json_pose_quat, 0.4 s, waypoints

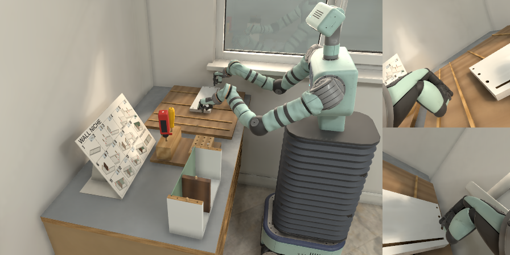R 626 -398 79, 28 -2 -96, 76 -61 23, 0, tips 18 37 67, 15 39 104, 5 37 63. L 623 -32 79, 25 -19 -95, -96 -16 -23, 0, tips 18 -37 67, 14 -40 105, 5 -37 63. Base. Camera 293 1452 912, 22 -82 -52, -97 -25 -2
{"right": {"position": [0.626, -0.398, 0.079], "rotation": [0.070, 0.888, 0.437, 0.125], "gripper": 0.000, "thumb": [0.018, 0.037, 0.067], "index": [0.015, 0.039, 0.104], "middle": [0.005, 0.037, 0.063]}, "left": {"position": [0.623, -0.032, 0.079], "rotation": [0.012, -0.744, 0.648, -0.161], "gripper": 0.000, "thumb": [0.018, -0.037, 0.067], "index": [0.014, -0.040, 0.105], "middle": [0.005, -0.037, 0.063]}, "base": [0.000, 0.000, 0.000]}

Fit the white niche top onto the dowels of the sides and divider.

{"right": {"position": [0.637, -0.403, 0.077], "rotation": [0.139, 0.924, 0.342, 0.102], "thumb": [0.019, 0.037, 0.068], "index": [0.014, 0.040, 0.105]}, "left": {"middle": [0.005, -0.036, 0.064]}}
